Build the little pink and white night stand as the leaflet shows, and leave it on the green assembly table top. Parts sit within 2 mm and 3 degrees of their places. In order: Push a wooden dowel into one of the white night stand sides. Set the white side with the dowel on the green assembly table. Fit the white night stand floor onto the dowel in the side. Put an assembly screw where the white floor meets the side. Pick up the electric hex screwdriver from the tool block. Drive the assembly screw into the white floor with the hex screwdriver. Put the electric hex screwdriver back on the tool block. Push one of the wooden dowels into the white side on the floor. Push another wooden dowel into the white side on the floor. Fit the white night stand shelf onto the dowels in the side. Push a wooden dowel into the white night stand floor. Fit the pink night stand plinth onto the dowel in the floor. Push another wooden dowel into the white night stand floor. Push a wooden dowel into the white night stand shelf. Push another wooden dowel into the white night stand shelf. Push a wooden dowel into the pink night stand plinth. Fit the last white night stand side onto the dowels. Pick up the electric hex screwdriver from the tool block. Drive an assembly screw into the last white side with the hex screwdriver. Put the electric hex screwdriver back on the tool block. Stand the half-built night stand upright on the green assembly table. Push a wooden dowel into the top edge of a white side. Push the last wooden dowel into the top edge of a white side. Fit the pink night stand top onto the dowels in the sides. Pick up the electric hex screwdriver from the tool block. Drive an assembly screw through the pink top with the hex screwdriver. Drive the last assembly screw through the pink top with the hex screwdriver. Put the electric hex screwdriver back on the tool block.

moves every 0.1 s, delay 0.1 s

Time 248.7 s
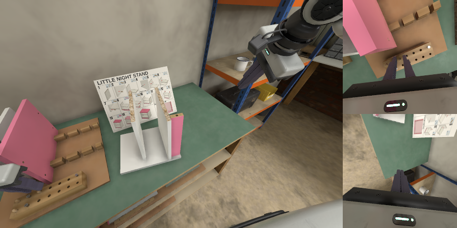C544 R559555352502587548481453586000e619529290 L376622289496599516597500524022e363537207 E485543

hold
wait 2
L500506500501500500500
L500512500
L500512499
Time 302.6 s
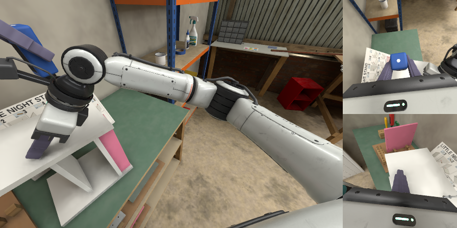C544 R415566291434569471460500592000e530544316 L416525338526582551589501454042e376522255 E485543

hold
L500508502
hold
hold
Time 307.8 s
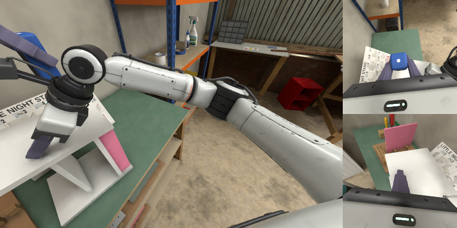C544 R415566291434569471460500592000e530544316 L416529338525582551590500456042e375524254 E485543

L501508501
hold
hold
L501508501
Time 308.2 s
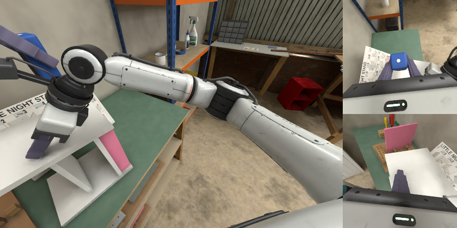C544 R415566291434569471460500592000e530544316 L416529338525582551590500456042e375524254 E485543

hold
hold
L500507501
L501507501
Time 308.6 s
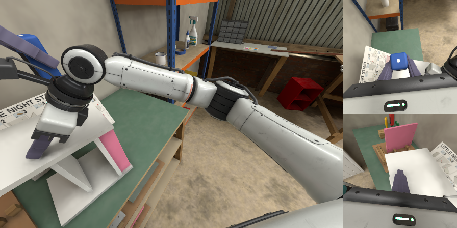C544 R415566291434569471460500592000e530544316 L416530338525582551590500456042e374524253 E485543

L501507501
L501507501
hold
hold
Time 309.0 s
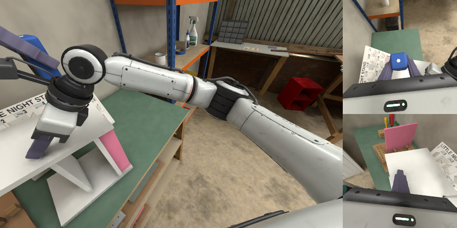C544 R415566291434569471460500592000e530544316 L416530338525582551590500456042e374525253 E485543

L501506501
hold
hold
hold
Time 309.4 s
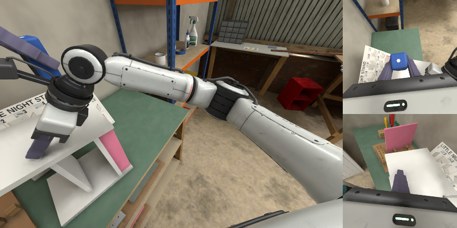C544 R415566291434569471460500592000e530544316 L416531338524583551590500457042e374525253 E485543

hold
hold
hold
hold
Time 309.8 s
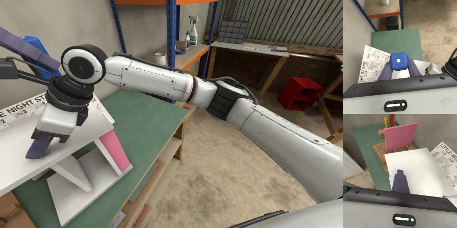C544 R415566291434569471460500592000e530544316 L416531338524583551590500457042e374525253 E485543

L501507500
L501510500
hold
hold
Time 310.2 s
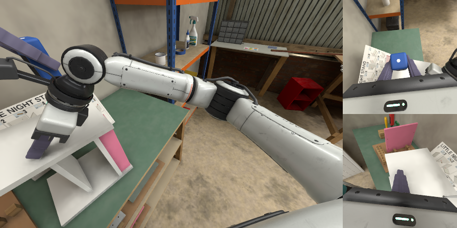C543 R415566291434569471460500592000e530544316 L416531338524582552591500458042e374525253 E485543

hold
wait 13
R500505501 L501504501499503500500
R500501501 L501498500500501500500
R499497501 L501494500500501500500
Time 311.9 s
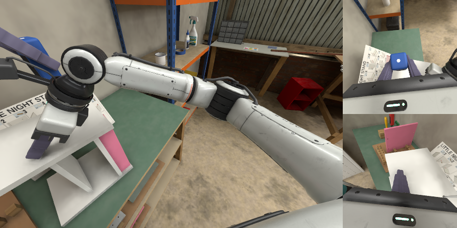C544 R415566291434570471460500592000e530544316 L416531338523582552591500458042e374525253 E485543

R501492500 L501488499
R506482501501502499500 L502476499
R515477505501504498500 L502471499e506481503
R531485514502508497500 L501483500e504488502
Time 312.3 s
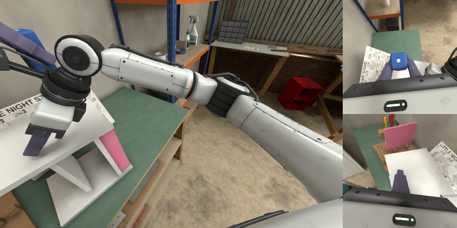C544 R418559292435572474463500593000e531539317 L416523338524582551590500457042e377520255 E485543

R545495521503512495500 L499495500
R552500523503513494500 L500500500
R553501523502513494500
R552501523502514494500
